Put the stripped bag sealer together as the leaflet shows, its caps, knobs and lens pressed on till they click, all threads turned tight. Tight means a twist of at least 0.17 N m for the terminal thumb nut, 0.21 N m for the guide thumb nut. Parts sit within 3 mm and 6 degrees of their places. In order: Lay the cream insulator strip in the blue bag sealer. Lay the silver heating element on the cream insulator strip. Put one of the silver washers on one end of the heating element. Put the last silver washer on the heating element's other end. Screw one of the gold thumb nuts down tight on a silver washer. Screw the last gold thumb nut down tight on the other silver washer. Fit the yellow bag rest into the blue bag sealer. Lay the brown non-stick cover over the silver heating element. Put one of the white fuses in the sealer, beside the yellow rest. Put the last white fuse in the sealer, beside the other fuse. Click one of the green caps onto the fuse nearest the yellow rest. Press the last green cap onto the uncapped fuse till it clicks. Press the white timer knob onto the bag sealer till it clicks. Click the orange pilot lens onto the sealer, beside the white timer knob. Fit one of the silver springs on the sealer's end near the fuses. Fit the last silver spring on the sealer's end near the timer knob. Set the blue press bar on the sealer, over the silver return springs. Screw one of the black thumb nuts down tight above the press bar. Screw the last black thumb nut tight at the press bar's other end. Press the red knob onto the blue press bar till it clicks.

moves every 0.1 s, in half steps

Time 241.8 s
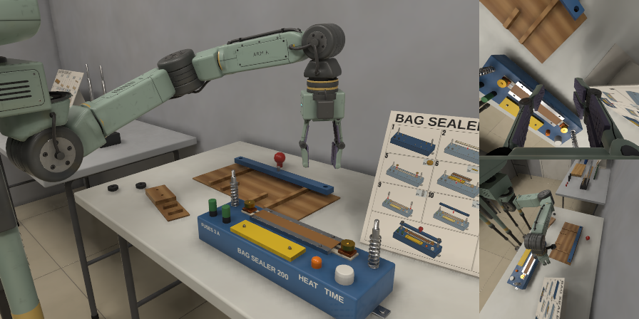C519 R540571450500600500600500499052e461527492

R477518612500468500500e448508550
R476518609500468500500e451508544
R477518612502468500500e452510541
R478518608502470500500e455512535
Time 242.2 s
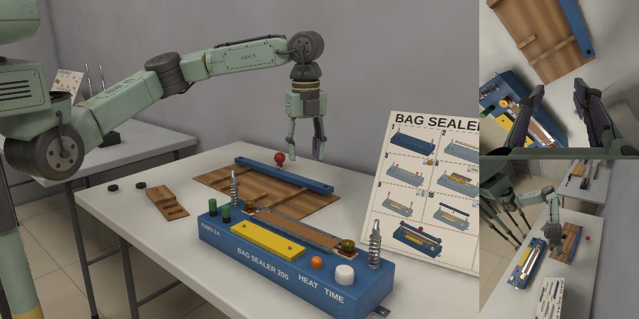C519 R535575473500600500598500521052e450528502

R478518610500468500500e456510531
R478518610500468500500e459508528
R478518610500470500500e466506523
R478518608502470500500
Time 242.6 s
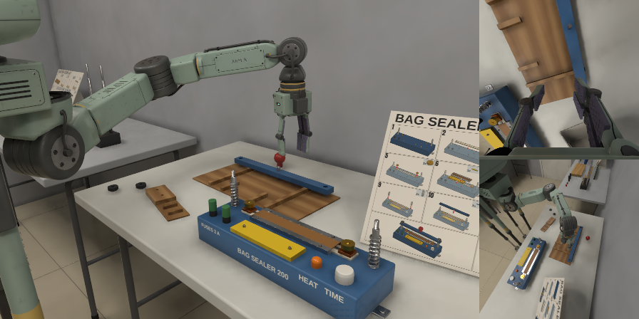C519 R531579496500600499591500542052e442530508

R477520612502468500500
R478522608500470500500
R477528603500470500500e480514514
R484534574502478500500
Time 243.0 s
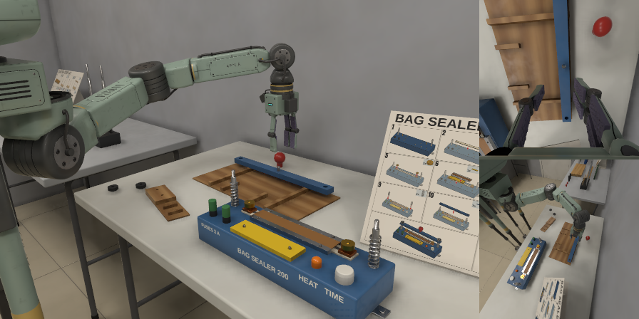C519 R526583518500600499579500561052e437534511

R491534541502488500500
R498526516
hold
R500500500
